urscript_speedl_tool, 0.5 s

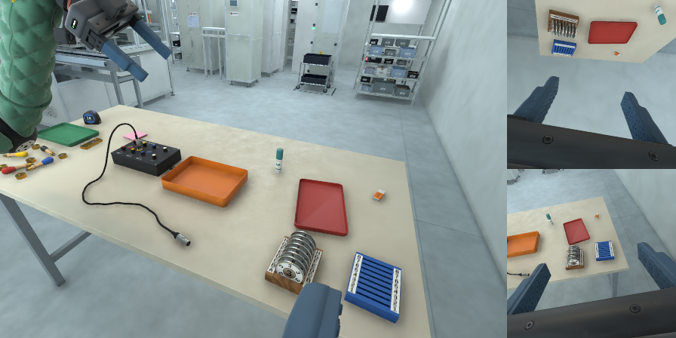R 71 65 4, 41 43 81, 91 -8 -42, 110. L -184 90 497, 70 71 2, 25 -27 93, 79. Camera 1333, 1 54 84, 100 -2 0

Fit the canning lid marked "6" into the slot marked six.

speedl(in_tool([-0.002, 0.002, -0.003, 0.00, 0.00, 0.00]), a=5) # right
rq_move(0) # right
speedl(in_tool([-0.050, -0.138, 0.162, -0.27, 0.51, 1.02]), a=5) # left
rq_move(72) # left
